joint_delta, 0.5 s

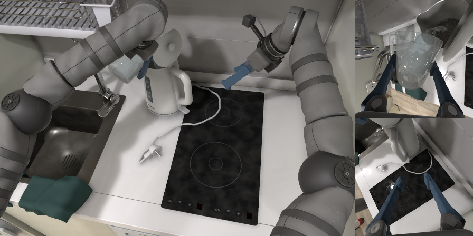R joints 94 27 -73 45 -107 105 -77, 734 -187 243, 16 52 -84, 90 -42 -9, 58. L joints 103 2 -84 47 117 -143 -107, 711 133 283, 27 48 -83, -25 -80 -55, 89. Camera 116 -207 849, 57 20 -79, 22 -97 -9

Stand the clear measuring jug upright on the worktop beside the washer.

L480603510713422585595489
